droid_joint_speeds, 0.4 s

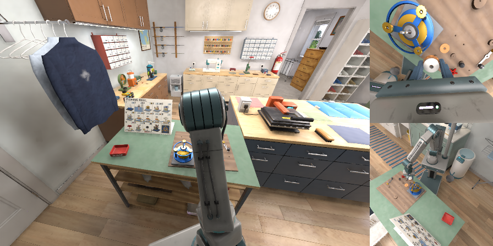R joints -8 23 -30 108 15 53 -52, 519 -128 992, 0 1 -100, 39 -92 -1, 41. Torso joints 509. Base. Camera 23 124 1540, 78 -26 -57, -31 -95 0

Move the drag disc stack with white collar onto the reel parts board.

[0.43, 0.12, 0.05, 0.25, 0.13, -0.34, -0.52, 0.68, 0.000, 0.000, 0.000, 0.000]
